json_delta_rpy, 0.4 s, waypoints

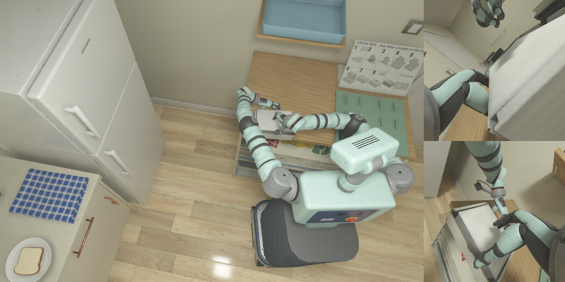R 423 151 1022, -1 1 -100, 98 22 0, 78, tips 13 -7 104, 17 82 106, 4 86 105. L 571 151 923, -7 -42 -90, 14 89 -43, 80, tips 13 7 104, 18 -86 105, 3 -86 105. Base. Camera -258 495 2250, 44 0 -90, -3 -100 -1

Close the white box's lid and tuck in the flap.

{"right": {"position": {"x": -1.2, "y": -0.7, "z": 0.5}, "rotation": {"roll": -0.5, "pitch": -0.1, "yaw": 0.0}, "grip": 0.98, "thumb": {"thumb_x": 0.3, "thumb_y": 0.4, "thumb_z": 0.4}, "index": {"index_x": 0.7, "index_y": 3.8, "index_z": -1.2}, "middle": {"middle_x": 0.0, "middle_y": -0.1, "middle_z": 0.1}}, "left": {"position": {"x": 0.0, "y": 0.9, "z": -0.5}, "rotation": {"roll": 0.0, "pitch": 0.0, "yaw": 0.2}, "grip": 0.98, "thumb": {"thumb_x": 0.2, "thumb_y": -0.7, "thumb_z": 0.1}, "index": {"index_x": 0.2, "index_y": 0.4, "index_z": -0.2}, "middle": {"middle_x": 0.0, "middle_y": -0.2, "middle_z": 0.0}}, "base": {"forward": -0.1, "left": 0.0, "turn_left": 0.0}}
